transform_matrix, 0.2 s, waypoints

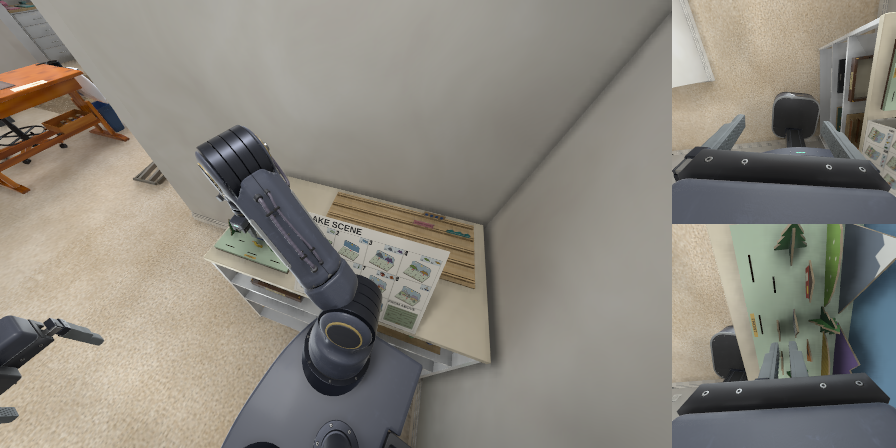R 515 -316 932, 0 0 -100, 21 -98 0, 13. L 420 151 1153, 0 0 -100, 0 -100 0, 110. Base. Head -58 52. Camera 13 -64 1589, 33 -53 -78, -85 -53 0
right matrix: 0.978 0.207 0.002 0.515 0.207 -0.978 -0.004 -0.316 0.001 0.004 -1.000 0.932; gripper: 0.013
left matrix: 1.000 0.000 -0.002 0.420 0.000 -1.000 0.001 0.151 -0.002 -0.001 -1.000 1.153; gripper: 0.110
base: 0.000 0.000 0.000
head: -1.010 0.901

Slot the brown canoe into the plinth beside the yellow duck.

right matrix: 0.978 0.207 0.000 0.494 0.207 -0.978 -0.004 -0.346 -0.001 0.003 -1.000 0.966
left matrix: 1.000 0.000 -0.001 0.420 0.000 -1.000 0.001 0.151 -0.001 -0.001 -1.000 1.153
